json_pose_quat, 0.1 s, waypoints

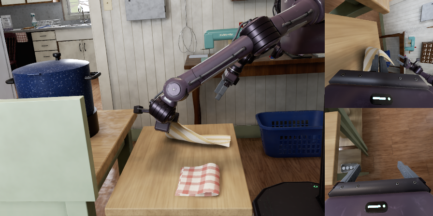R 404 -122 795, 56 0 -83, 0 -100 0, 110. L 598 280 815, 5 -89 -46, -25 -46 85, 2. Camera 449 1464 1224, 13 -95 -29, -99 -11 -8
{"right": {"position": [0.404, -0.122, 0.795], "rotation": [0.002, -0.956, -0.001, -0.295], "gripper": 0.110}, "left": {"position": [0.598, 0.280, 0.815], "rotation": [0.512, 0.849, -0.093, 0.086], "gripper": 0.002}}

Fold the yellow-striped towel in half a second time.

{"right": {"position": [0.404, -0.121, 0.794]}, "left": {"position": [0.605, 0.290, 0.808], "rotation": [0.501, 0.860, -0.053, 0.076], "gripper": 0.000}}
